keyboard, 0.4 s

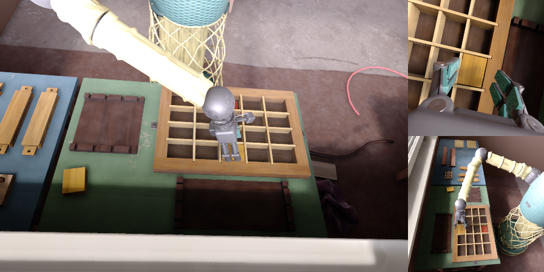R 175 756 413, 35 93 -3, -7 0 -100, 75. Camera 836, 9 86 51, 99 -10 0

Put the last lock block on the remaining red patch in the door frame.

> a70 r8 s19 e11
